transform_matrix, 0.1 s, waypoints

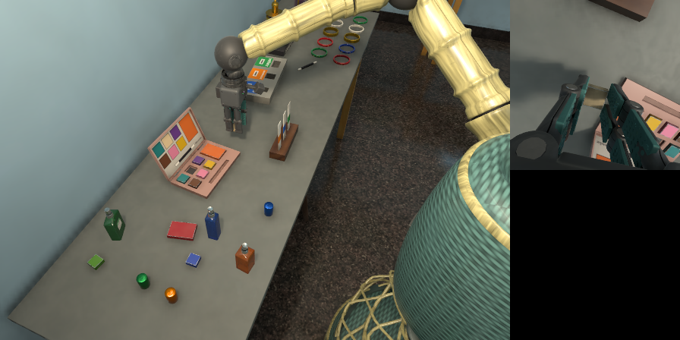R 759 42 81, 0 -1 -100, -42 91 -1, 27. Camera 150 632 795, 45 -50 -74, -74 -67 0
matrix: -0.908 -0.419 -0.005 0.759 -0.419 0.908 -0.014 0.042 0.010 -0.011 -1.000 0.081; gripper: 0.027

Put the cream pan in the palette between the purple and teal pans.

matrix: -0.943 -0.334 0.003 0.765 -0.334 0.943 -0.007 0.141 0.000 -0.008 -1.000 0.081; gripper: 0.023
